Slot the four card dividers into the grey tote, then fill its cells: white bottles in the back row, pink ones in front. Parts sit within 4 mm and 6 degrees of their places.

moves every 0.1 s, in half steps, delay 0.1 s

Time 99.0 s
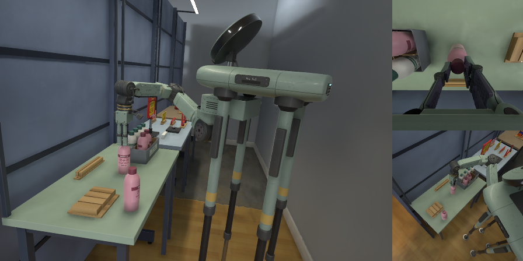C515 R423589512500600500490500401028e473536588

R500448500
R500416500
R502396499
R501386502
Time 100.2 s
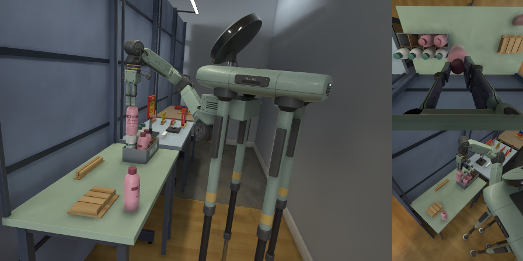C515 R428544532499600500490500401028e486523589

R528488613e585494529
R528490613e586490520
R528490613e583488513
R528488613e577488506
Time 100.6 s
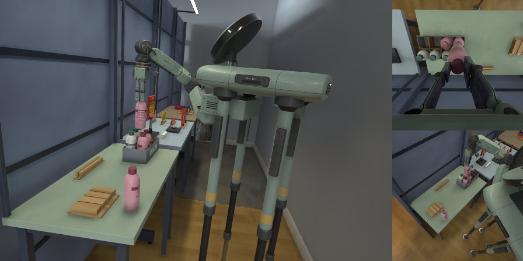C515 R434541555500600500490500401028e503523595

R528494607e567490504
R523524594e556512514
R517558570e540536524
R510586539e529548528
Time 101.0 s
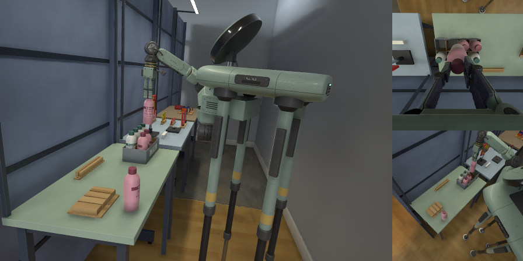C515 R439541577499600500490500401028e517523597

R504594518e522550526
R501578504e518540519
R500552500
R500524500
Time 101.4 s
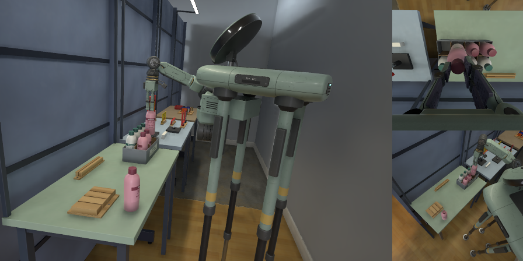C515 R441559582499600500490500401028e522532602

R499506498
hold
hold
R500506500
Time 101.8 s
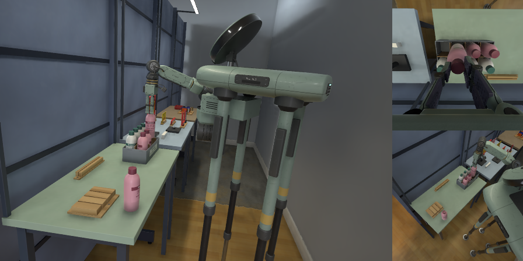C515 R441563582500600500490500401028e523534603

R500516500
R501536502
R500554500
R500572500
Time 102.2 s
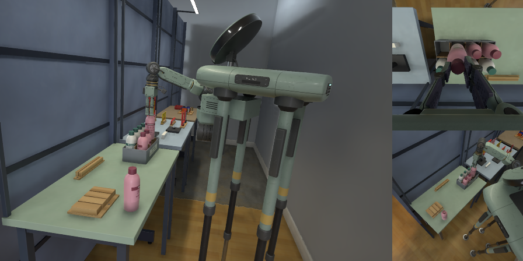C515 R441567582499600500490500401028e523536604

R500580500
R502574499
R502558499
R502538499
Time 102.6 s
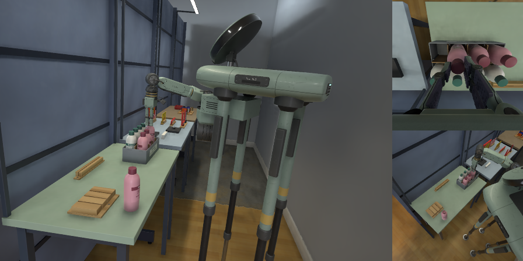C515 R441582582500600500490500401028e525544606

R500522500e503504501
hold
R500500500
hold
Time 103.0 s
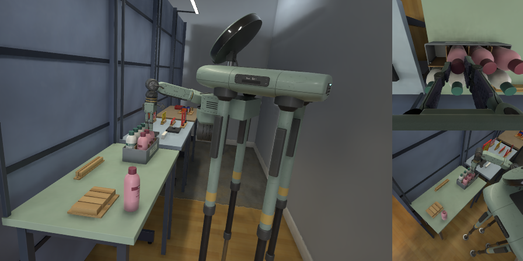C515 R441588582500600500489500401028e525546607

hold
R500502500500500500518
R500500500
R500494500
R500484500
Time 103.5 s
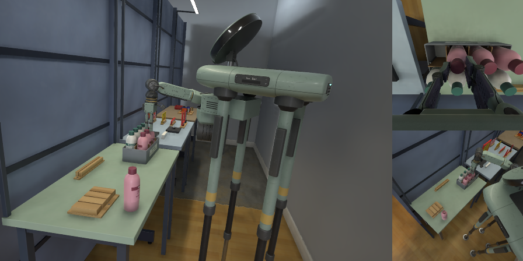C515 R441588582500600500489500401037e526547607

R501466496
R502452487
R503446456
R506450421
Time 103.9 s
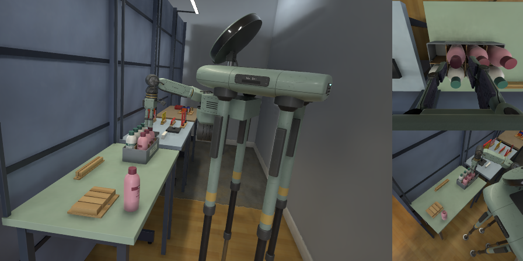C515 R441580580499600500489500401046e525544606

R507466395
R508480387
R509490384e464458481
R509494382
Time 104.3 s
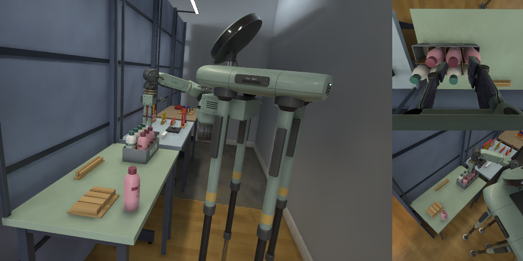C515 R442574559499600501490500401046e519536604

R509498384
R508498380e424488483
R509498384e412498481
R509500382e400504476
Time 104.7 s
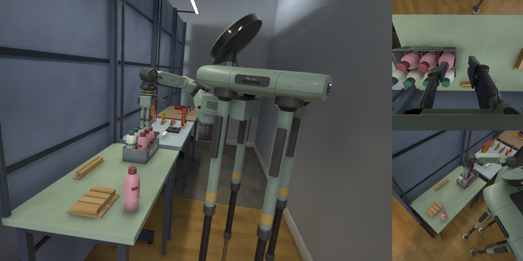C515 R444573535500600501489501401046e508529599

R509500384e404492464
R509498382e395498455
R509498382e387504445
R509498382e385508435
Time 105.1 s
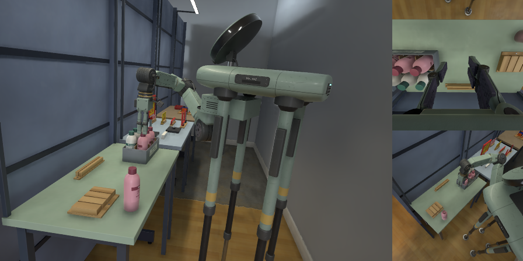C515 R446573511500600501489501401046e488528592

R508498387e390510425
R507498385e403500414
R507498385e407504406
R509498384e419498399
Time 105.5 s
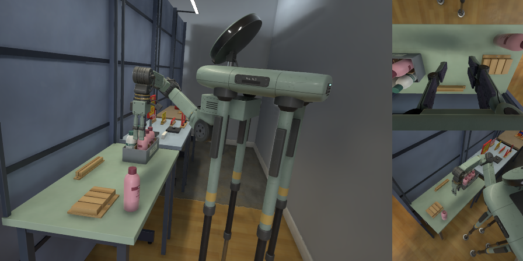C515 R448572487500600501489501401046e465528577

R508498387e424508394
R509500382e436500387
R509502384e442510385
R508506387e451514386
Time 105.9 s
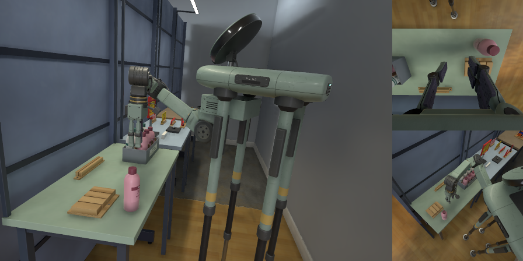C515 R450572463500600501489501401046e449529554

R507516389e463514390
R505528402
R505536437
R502538470
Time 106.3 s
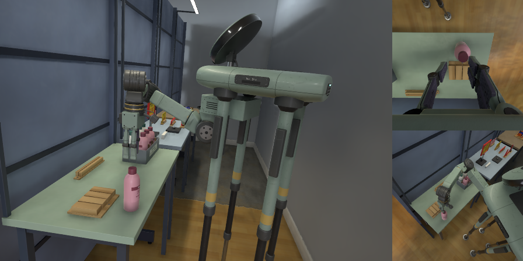C515 R451576442500600501489501401046e441531532

R497526492
R498510501
hold
R500500500
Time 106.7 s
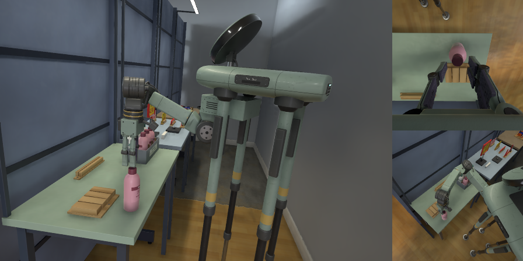C515 R451580440500600500489500401046e440532528

R500504500
R500516500
R502528499
R500536500
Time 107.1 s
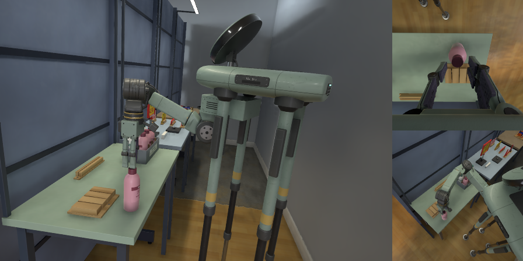C515 R451583440500600500490500401046e440533529

R500536500500500500477
R501526502
R500514500
R500506500
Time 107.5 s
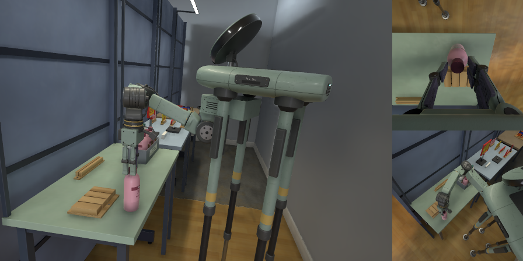C515 R452589440500600500490500401040e439536529

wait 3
R500500500500500500494
hold
hold
R501478504
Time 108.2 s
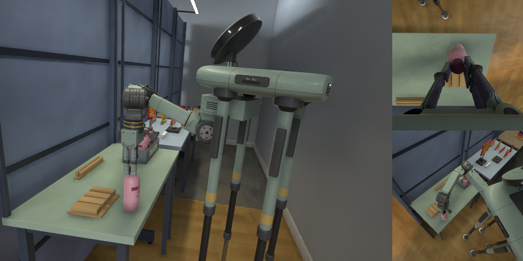C515 R451589440499600500489500401028e438536529

R501454510
R506432534500502500500
R511424560
R515432584500502500500
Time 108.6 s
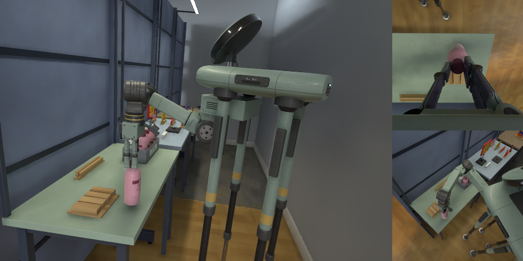C515 R452582443500600500489500401028e440533531

R519448595500502500500
R519462601502504499500
R520466608
R520472608
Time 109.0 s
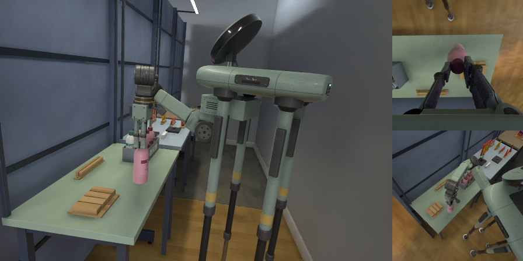C515 R456570461499600500487499401028e446530549

R520474608499502498500
R516474611e550524599
R514474610502502499500e572504600
R512474610e596488602
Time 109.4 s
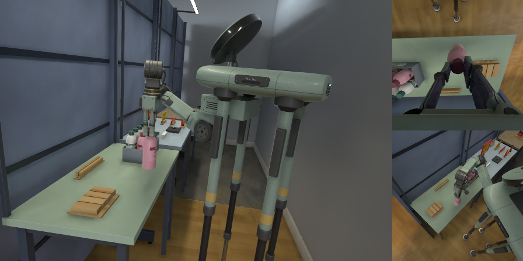C515 R459565483500600499486499401028e454535569

R509474609502502499500e607490596
R506474612502504499500e619492589
R502474612e626492578
R499474609e625494564
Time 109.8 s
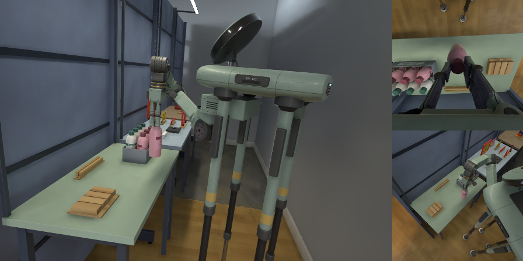C515 R461560506500600500484500401028e476533588

R496472612500502500500e632492553
R493474611e632486537
R489472610500504500500e628476520
R484474610e607480508
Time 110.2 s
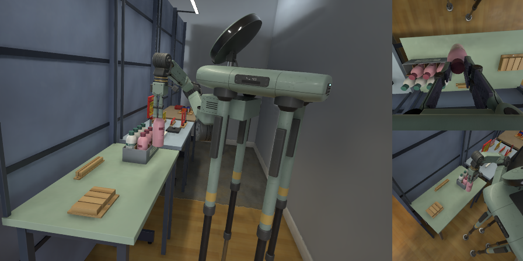C515 R461555529500600499483499401028e502532600

R480474611e590484502
R475474609503502501500e561492499
R472474606e549486493
R468474605502502499500e530488494
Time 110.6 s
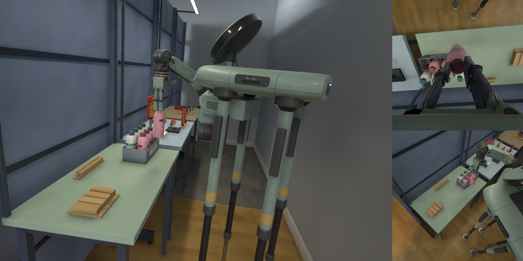C515 R457550551500600499481499402028e521529601

R468474605e519486493
R466474606500504500500e512482492
R464474606e508474487
R465474608e501472485
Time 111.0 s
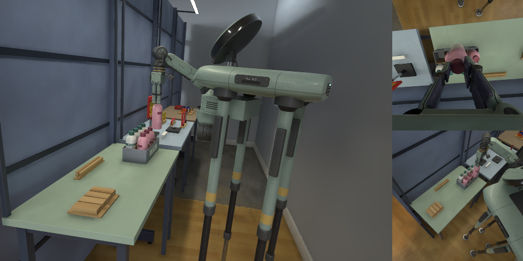C515 R451544572501600499480499402028e525526599

R465482604503502501500e493476486
R470514589503504501500e491498499
R477552566503504501500e498524513
R486580539e508540523
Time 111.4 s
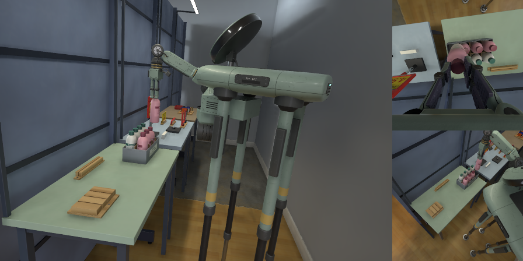C515 R444542593501600499477500403028e524523597

R493590517e514546522
R499578503e515538518
R500554500e510526511
R500524500
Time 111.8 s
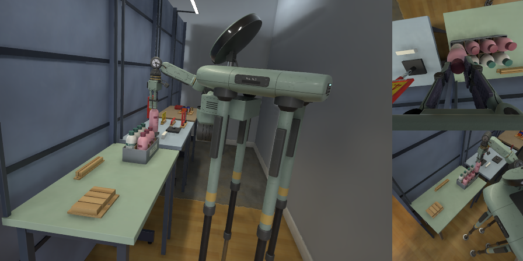C515 R443560598500600500477500403028e527531601

hold
hold
hold
R497504499
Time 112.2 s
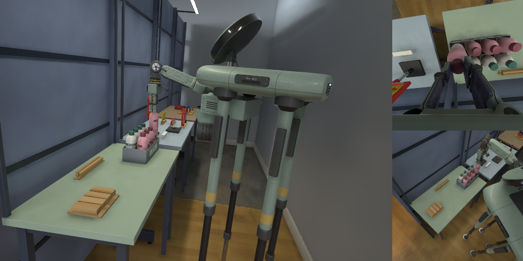C515 R443563598500600500477500403028e527533602

R497516499
R497536499
R500554500
R500570500
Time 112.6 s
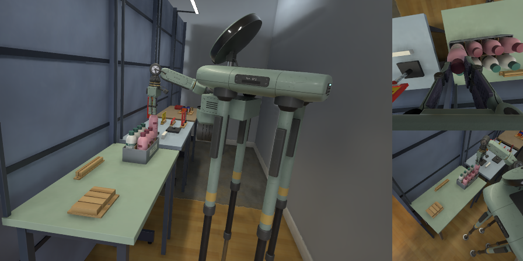C515 R442568598500600500477500403028e528534603

R502578499
R500572500
R500560500
R500538500
